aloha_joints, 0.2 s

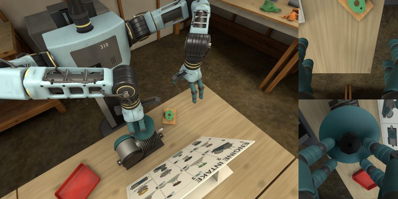R joints 125 14 -114 93 124 -76 87, 438 -11 231, 0 0 -100, 94 -34 0, 37, tips 19 -27 131, 19 27 131, -19 26 131, -19 -26 131. L joints 131 64 -122 118 107 -88 48, 410 265 215, -1 0 -100, -100 1 1, 112, tips 19 66 131, 19 -66 131, -19 -66 131, -19 66 131. Torso joints 653. Base. Camera 706 -87 723, -54 28 -79, 54 84 -7
[2.285, 1.121, -2.131, 2.059, 1.873, -1.529, 0.840, 1.00, 0.019, 0.066, 0.131, 0.019, -0.066, 0.131, -0.019, -0.066, 0.131, -0.019, 0.066, 0.131, 2.184, 0.252, -1.990, 1.632, 2.164, -1.331, 1.527, 0.33, 0.019, -0.027, 0.131, 0.019, 0.027, 0.131, -0.019, 0.026, 0.131, -0.019, -0.026, 0.131, 0.653, 0.000, 0.000, 0.000]

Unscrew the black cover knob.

[2.285, 1.122, -2.132, 2.060, 1.872, -1.528, 0.840, 1.00, 0.019, 0.066, 0.131, 0.019, -0.066, 0.131, -0.019, -0.066, 0.131, -0.019, 0.066, 0.131, 2.272, 0.202, -2.071, 1.653, 2.263, -1.261, 2.159, 0.34, 0.019, -0.027, 0.131, 0.019, 0.028, 0.131, -0.019, 0.026, 0.131, -0.019, -0.026, 0.131, 0.654, 0.000, 0.000, 0.000]
